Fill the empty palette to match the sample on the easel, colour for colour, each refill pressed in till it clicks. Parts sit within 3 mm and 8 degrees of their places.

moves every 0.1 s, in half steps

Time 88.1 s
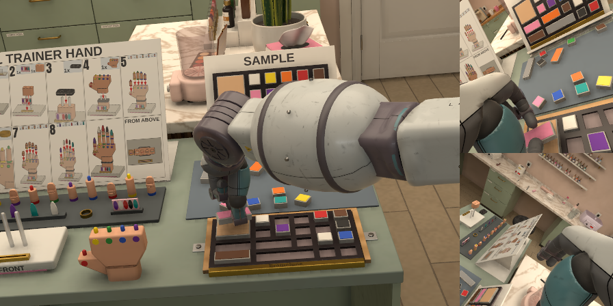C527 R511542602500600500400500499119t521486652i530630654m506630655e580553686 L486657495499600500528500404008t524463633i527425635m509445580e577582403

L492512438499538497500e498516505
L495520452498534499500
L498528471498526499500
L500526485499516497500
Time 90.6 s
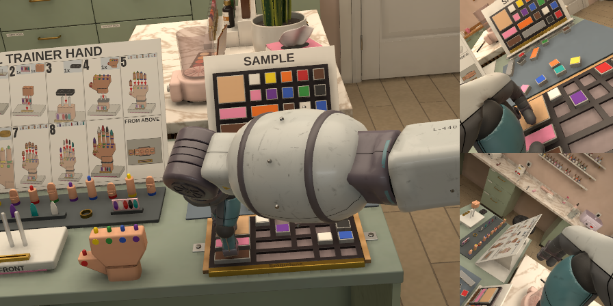C527 R511543602500600500400500499119t521486652i530630654m506630655e580553686 L485663487504600504505504400017t524468633i526417636m509445580e576588406

L504498526518500508500t500498500m500500507e516516489
L502520520513500506500t500498500i499501499m500500507e507518499
L499534508m500500507
L499528502m500500506
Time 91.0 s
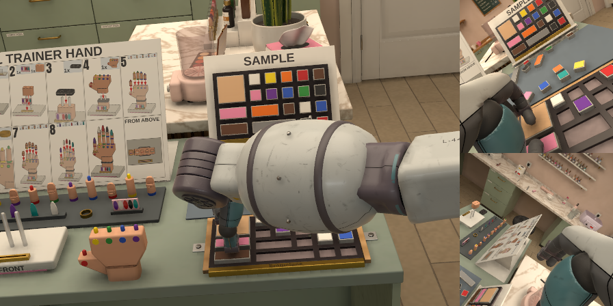C527 R511542602500600500400500499119t521486652i530630654m506630655e580553686 L485664491499599513505513401013t524465632i526417635m509446588e578591405

Lt500500501
L501522503503500499500t500501503
hold
L500518504t500502504
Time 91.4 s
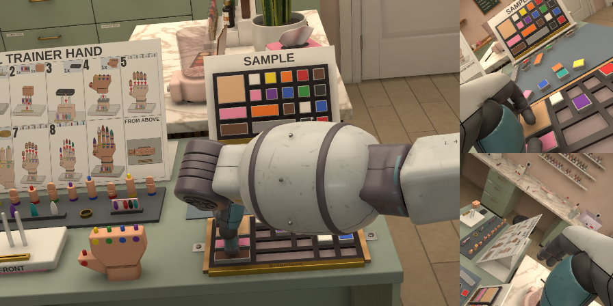C527 R511542602500600500400500499119t521486652i530630654m506630655e580553686 L485664490499599513505513401012t524464631i526418635m509446592e578592405

L500502504
L500484504t500502504
L499478508500508500500t501502503
L497478512498516499500t501500500
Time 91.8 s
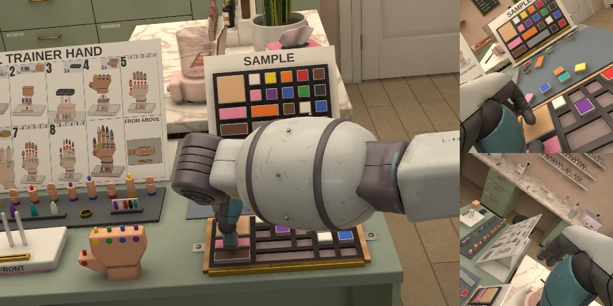C527 R511543602501600500400501499119t521486652i530630654m506630655e580553686 L485661491500599513503513401014t524467635i526418635m509446592e577591405

L498486525496524498500t500499499e466490533
L496492535496530500500m500500501e457492544
L493496545493532501500e453496552
L495500550493532501500e454498556
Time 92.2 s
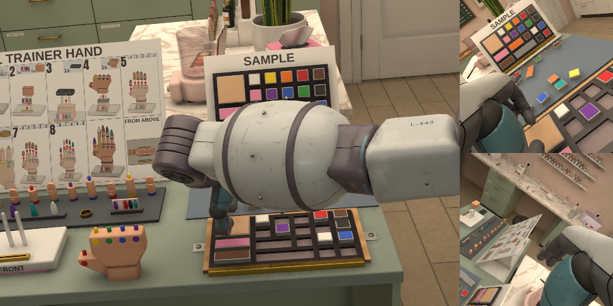C527 R511542602500600500400500499119t521486652i530630654m506630655e580553686 L485659498502600509482509402014t524466634i526418635m509446593e569590414

L495500552493532501500e451496562
L493498551493532501500e452494564
L495502552493534501500e456496566
L495502550495534502500e460496566
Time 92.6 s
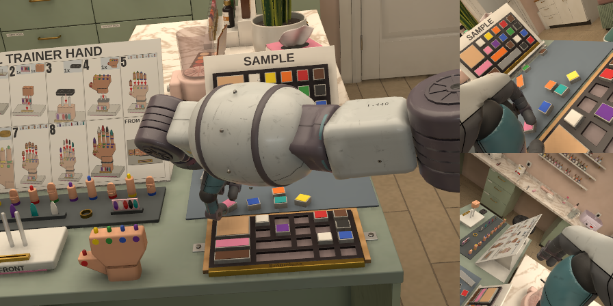C527 R511542602500600500400500499119t521486652i530630654m506630655e580553686 L484660509502600504458505409014t524466634i526418635m509446593e559589427

L497502547495532502500e464494563
L498502540494530504500
L498508530494526504500
L497508516497520503500
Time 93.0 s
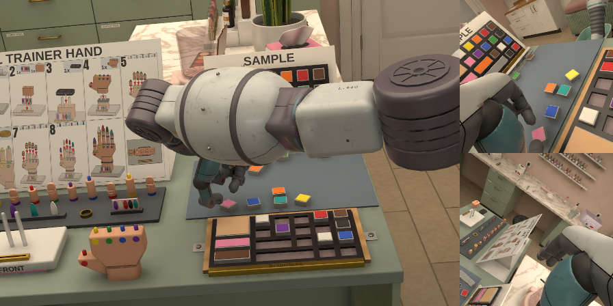C527 R511542602501600500400501499119t521486652i530630654m506630655e580553686 L483660518500600501439501421014t524466634i526418635m509446593e553588439

L499506506497510501500
hold
hold
hold
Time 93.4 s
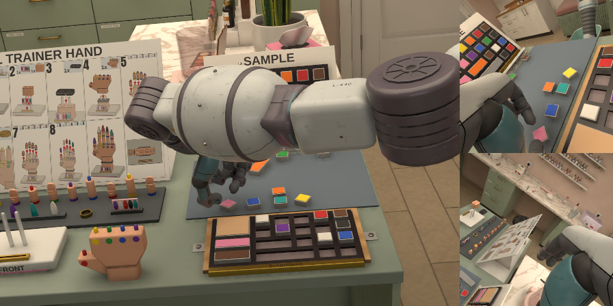C527 R511542602500600500400500499119t521486652i530630654m506630655e580553686 L483661519500600499435499424014t524466634i526418635m509446593e552588441

L505512504501502498500
L507524509
L506524507
L501514503
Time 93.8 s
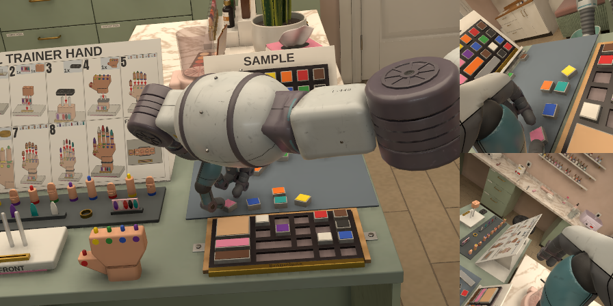C527 R511543602500600500400500499119t521486652i530630654m506630655e580553686 L484665520501600500435500424014t524466634i526418635m509446593e552591443

L500506500
hold
Lt500499499i500501500
Lt500496499i500505500
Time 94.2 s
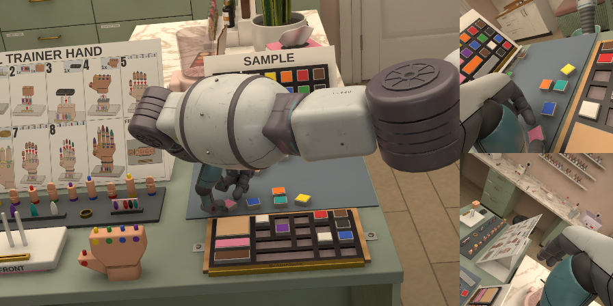C527 R511542602500600500400500499119t521486652i530630654m506630655e580553686 L484665520501600500435500424013t524465633i526418635m509446593e552591443

hold
Lt500496500i501505500
Li501505500
Lt500501500i500500501
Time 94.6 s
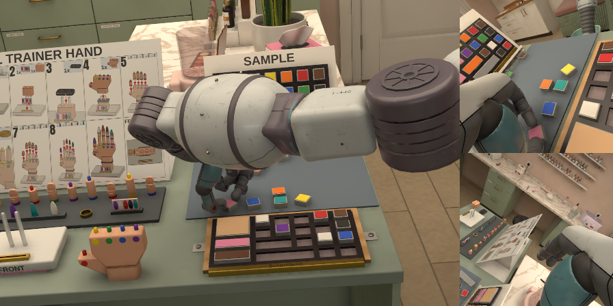C527 R511542602500600500400500499119t521486652i530630654m506630655e580553686 L484665520501600500435500424007t524462634i527423636m509446593e552591443

Li500502499m500500499
Lt500500498m500501496
Lt500498499i500504498
L500494500m500500496
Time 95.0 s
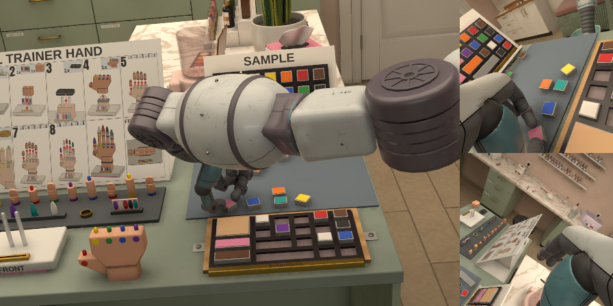C527 R511542602500600500400500499119t521486652i530630654m506630655e580553686 L484665520501600500435500424008t524463633i526424635m509446589e552591443

L501484498m500500496
L505470493500492500500m500500496e505480478
L508464486500482500500i500503499m500500496
L516470472500472500500
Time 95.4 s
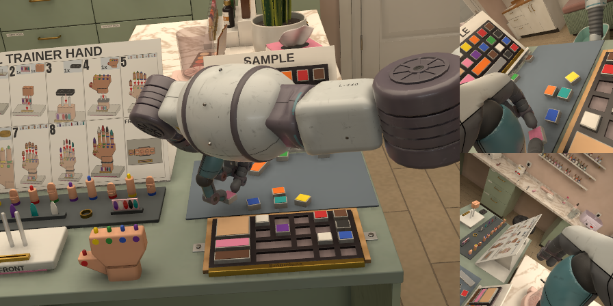C527 R511542602500600500400500499119t521486652i530630654m506630655e580553686 L485659518500600499442500419008t524464633i526424635m509446584e553588438

L524484460500464500500
L529492449500460500500
L534496443502460501500e558492407
L535500441503462499500e563490412
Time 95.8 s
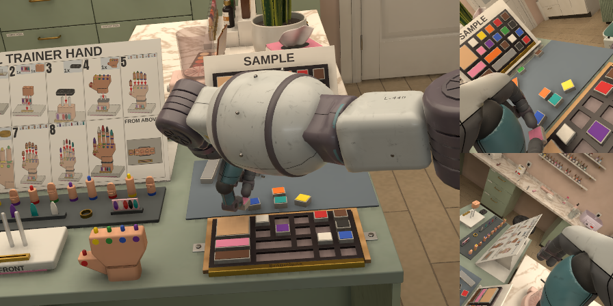C527 R511543602501600500400500499119t521486652i530630654m506630655e580553686 L491657507500600499468499405008t524464633i526424635m509446584e564586420

L534502443503462499500e564492419
L531508448502460501500
L526516455502462501500
L518522469502470501500
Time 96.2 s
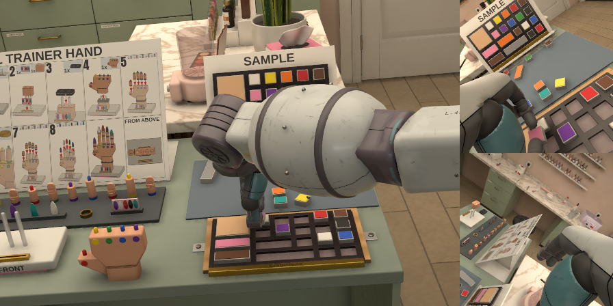C527 R511542602500600500400500499119t521486652i530630654m506630655e580553686 L497660496500600499496499400008t524464633i526424635m509446584e577585404

L511528481500478500500
L504520491500488500500
hold
hold
hold
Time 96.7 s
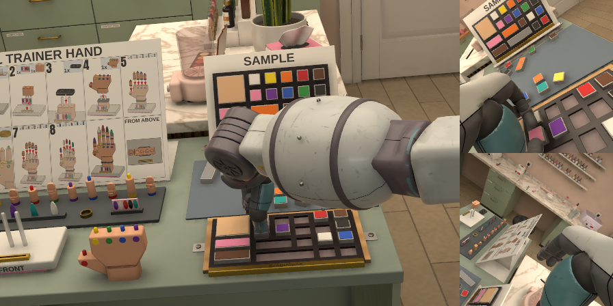C527 R511542602500600500400500499119t521486652i530630654m506630655e580553686 L498663494500600499504499400008t524464633i526424635m509446584e581586401

L502500501500498500500
L502502501500496500500
L500506500
L500508500500498500500i500502499m500499499
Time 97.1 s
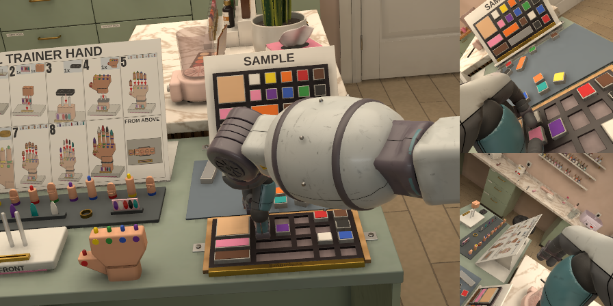C527 R511542602500600500400500499119t521486652i530630654m506630655e580553686 L499663494500600499506499400008t524464633i526424635m509446584e581586400

Lt500499500i500501500m500500499
Lt500501500i500499500m500501500
Lm500501501
Lt500502500i500498500
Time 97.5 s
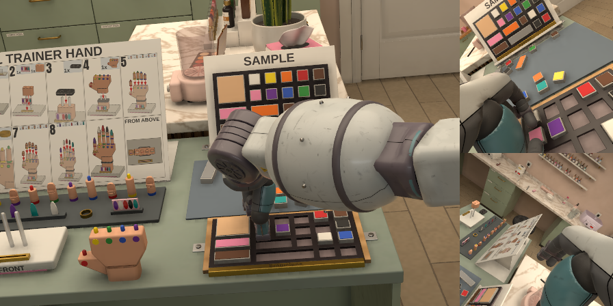C527 R511542602500600500400500499119t521486652i530630654m506630655e580553686 L499664495500600499506499400009t524464633i526424635m509446584e581586400

Lt500503500i499495500m500500504
Lt500502500i499495500m500500506
Lm500499506
Lt500499500i499498500
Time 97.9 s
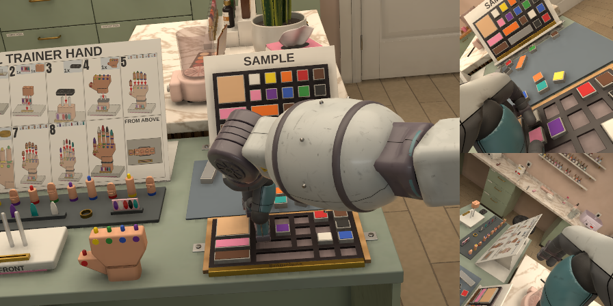C527 R511542602500600500400500499119t521486652i530630654m506630655e580553686 L499664495500600499506499400013t524467633i526419635m509446589e581586400

L499492502506500501500i500498500
L499486506513500501500
L499488517517500501500m500500501e508510497
L500500526520500500500i500501500m500500502e504518502
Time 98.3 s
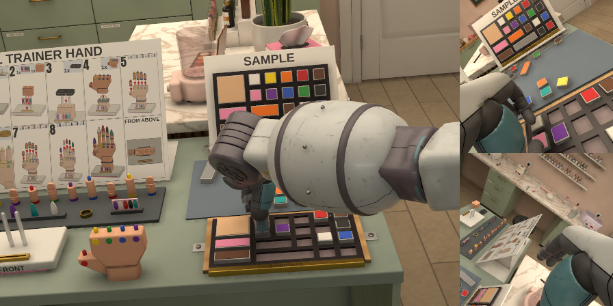C527 R511542602500600500400500499119t521486652i530630654m506630655e580553686 L499662497499600507506507400014t524466633i526417635m509446591e583588399

L500520520515500500500i500501500e503524503
L501536507
L500526500
L502524501t500501502
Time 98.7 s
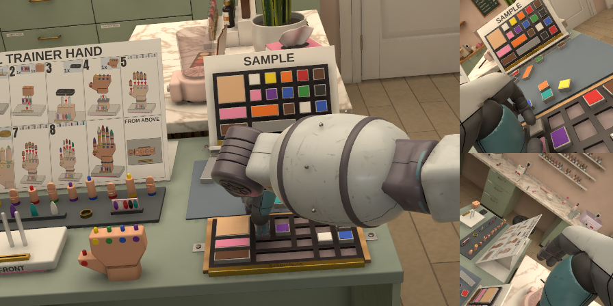C527 R512542602500600500400500499119t521486652i530630654m506630655e580553686 L499664499499599513506514401012t524464631i526418635m509446592e583591400

hold
hold
L500500504t501503504
L499480506501500498500t501503505
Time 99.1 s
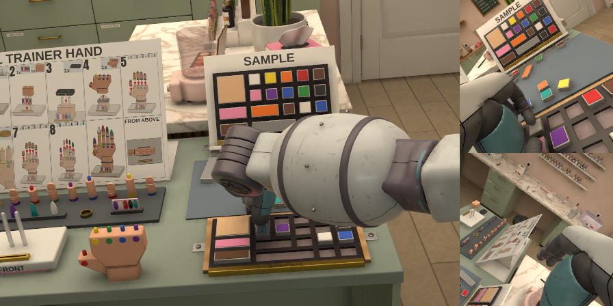C527 R511543602500600500400500499119t521486652i530630654m506630655e580553686 L499664499499599513506513401012t524464631i526418635m509446592e583591400

L496476518498496499500t501503504
L496480533494492499500t500501501
L492490564487490499500t500499499e460474531
L485494585485486500500e442470549
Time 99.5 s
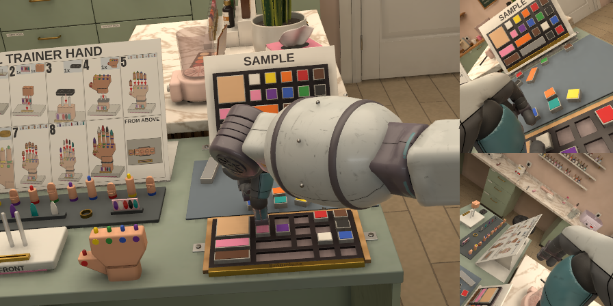C527 R511542601500600500400500499119t521486652i530630654m506630655e580553686 L497660507500600508511508401015t524467635i526418635m509446592e578587403

L487502575485488500500e450476544
L493508547489490500500e467486531
L496504520
hold
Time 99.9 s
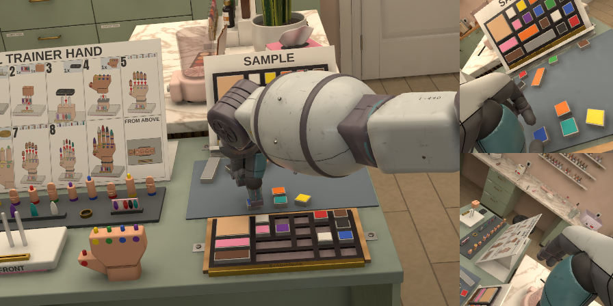C527 R511543602501600500400501499119t521486652i530630654m506630655e580553686 L495661518500600500519500402014t525466634i526418635m509446592e570584410

L502500496500500500500
hold
L499504502
L499514508
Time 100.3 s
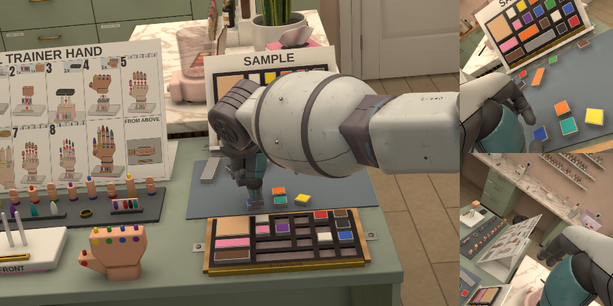C527 R511542602500600500400500499119t521486652i530630654m506630655e580553686 L495661518500600500519500402014t525466634i526418635m509446592e570584410

L500522511
L501520507
L501514503
L500508500
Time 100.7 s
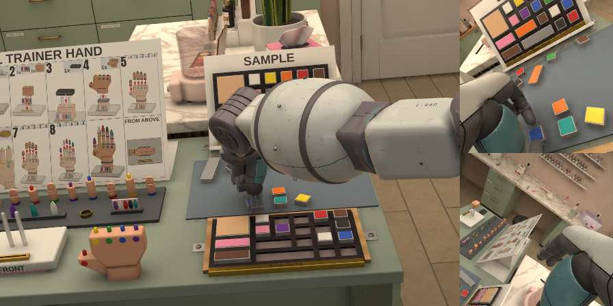C527 R511542602500600500400500499119t521486652i530630654m506630655e580553686 L495665519500600500519500402014t525466634i526418635m509446592e570586412

hold
hold
Lt499498499i500502500
Lt500495499i501505500
hold
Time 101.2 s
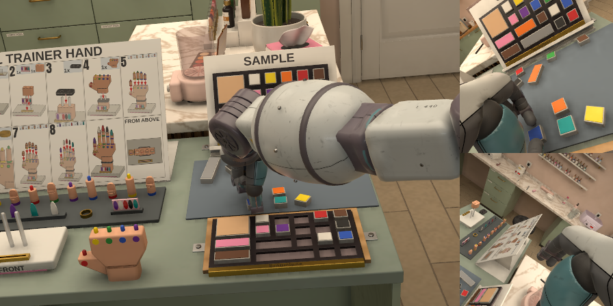C527 R511542602500600500400500499119t521486652i530630654m506630655e580553686 L495665519500600500519500402009t524463633i526421635m509446592e570586412

Lt500497500i500505500
Li500505500
Lt500502499i500501499
L500500500t500500499i500502499m500500497
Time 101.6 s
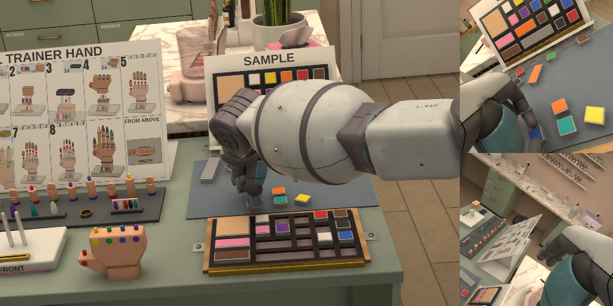C527 R511542602500600500400500499119t521486652i530630654m506630655e580553686 L495665519500600500519500402008t524463633i526424635m509446592e570586412

L500494500m500501496
L501484498t500497499i500503499
L506472492500504500500m500500496
L514466482500506500500t500497499m500500496e512478481
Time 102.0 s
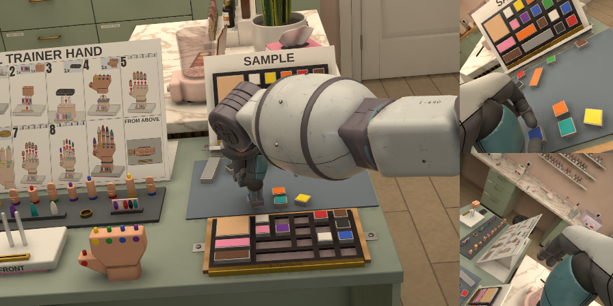C527 R511542602500600500400500499119t521486652i530630654m506630655e580553686 L496661518500600500517500401008t524463633i526424635m509446587e570585411

L528472466500506500500m500500496
L542482449500508500500m500500497
L556496433501510498500m500499498
L560500428501508498500e560494443
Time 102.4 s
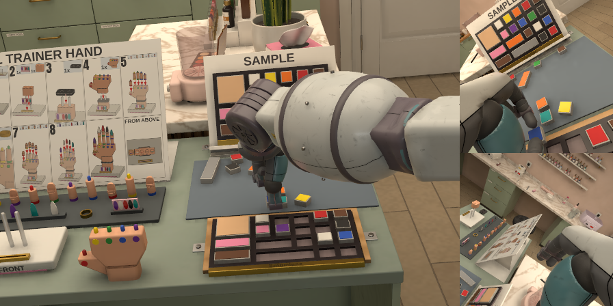C527 R511543602500600500400500499119t521486652i530630654m506630655e580553686 L506658506500600500511500401008t524463633i526424635m509445583e579582402

L556506431500508500500e557492450
L548510440498510499500
L533520460499508497500
L519528476499506497500
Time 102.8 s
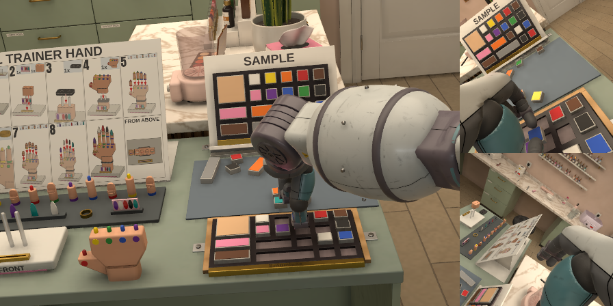C527 R511542602500600500400500499119t521486652i530630654m506630655e580553686 L515661495500600500505500400008t524463633i526424635m509445583e590582393

L509520489
L502506496
hold
hold
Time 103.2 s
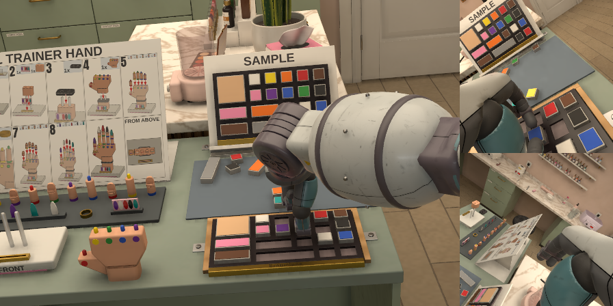C527 R511542602500600500400500499119t521486652i530630654m506630655e580553686 L516663494500600499504499400008t524463633i526424635m509445583e591583392

L502502501
L502504501500498500500
L500506500
L500508500i500502499
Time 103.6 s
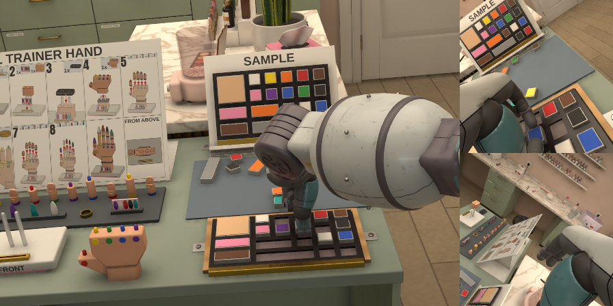C527 R511542602500600500400500499119t521486652i530630654m506630655e580553686 L516664494500600499505499400008t524463633i526424635m509445583e591583392

Lt500499500i500501500
Lt500501500i500499500
L500500500
Lt500502500i500498500
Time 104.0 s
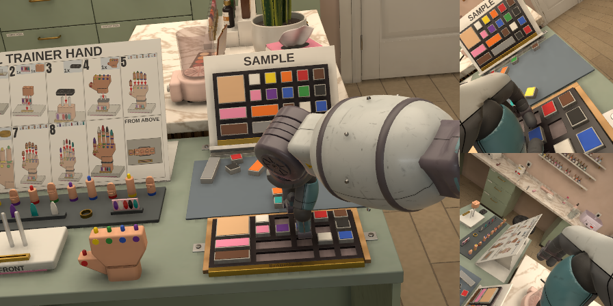C527 R511542602500600500400500499119t521486652i530630654m506630655e580553686 L516664494500600499505499400009t524464633i526423635m509445583e591583392

Lt500504500i499495500m500500504
Lt500502500i499495500m500501506
Lm500500507
Lt500499500m500500505
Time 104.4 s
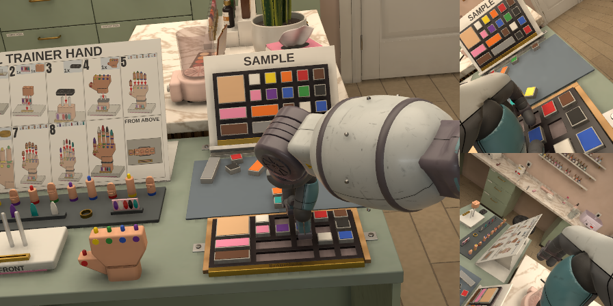C527 R511542602500600500400500499119t521486652i530630654m506630655e580553686 L516664494500600499505499400014t524466633i526418635m509446590e591583392

L499492502506500501500m500500504
L499484506513500501500
L500488515517500501500
L500498526520500500500
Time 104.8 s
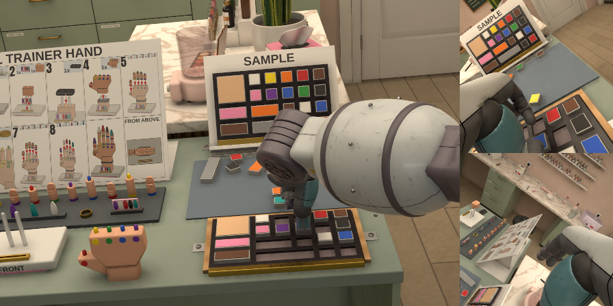C527 R511542602500600500400500499119t521486652i530630654m506630655e580553686 L516662497499600509505509401013t524466633i526418635m509446593e593585391

L499518522515500500500e500520504
L499534508e498514505
L500528500
hold
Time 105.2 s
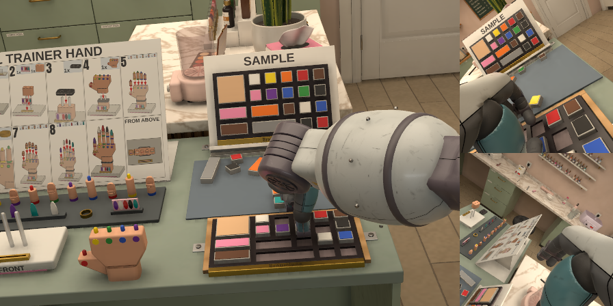C527 R512542602500600500400500499119t521486652i530630654m506630655e580553686 L516664499499599513505513401011t524464630i526418635m509446593e593587392

L501520503501500498500t500502503
hold
L500516504t500503504
L501500503t500503505
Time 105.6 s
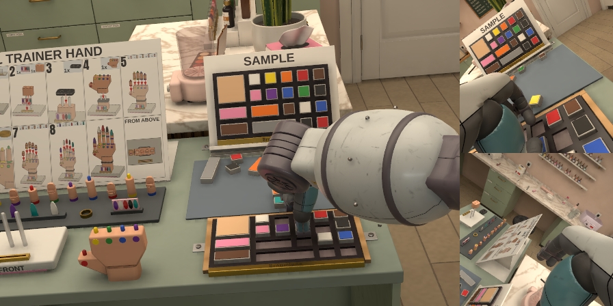C527 R511542602500600500400500499119t521486652i530630654m506630655e580553686 L516664499499599513505513401012t524464631i526418635m509446593e592587392

L500482504t500504505
L498476510501492498500t500504505
L496478518500482500500t500501501
L493486532497474501500t500499499
